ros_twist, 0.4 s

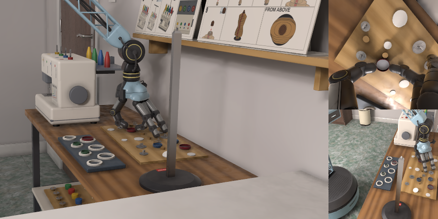R 882 198 20, 4 4 -100, 69 -72 0, 30, tips 0 -29 158, 30 116 164, 0 25 160, -30 116 164. Camera 507 -1286 418, 31 93 -21, 95 -31 4

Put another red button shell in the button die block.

twist: {linear: {x: -0.013, y: -0.015, z: 0.071}, angular: {x: -0.01, y: 0.02, z: -0.03}}
gripper: {position: 0.026}
thumb: {thumb_x: 0.000, thumb_y: 0.000, thumb_z: 0.000}
index: {index_x: 0.000, index_y: 0.000, index_z: 0.000}
middle: {middle_x: 0.000, middle_y: 0.000, middle_z: 0.000}
ring: {ring_x: 0.000, ring_y: 0.000, ring_z: 0.000}
